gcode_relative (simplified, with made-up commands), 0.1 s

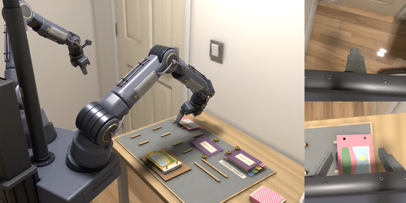R 639 -241 46, 21 49 -85, 92 -40 -1, 95. L 569 338 193, 41 12 -90, -20 -96 -21, 0. Base. Camera -619 -853 805, 76 49 -44, 53 -85 -2

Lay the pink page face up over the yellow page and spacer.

T1 G91 G1 X0.1 Y0.4 Z-5.6 A0.2 B-0.3 C0.0 S95.2
T2 G91 G1 X0.0 Y0.0 Z0.0 A0.0 B0.0 C0.0 S0.2
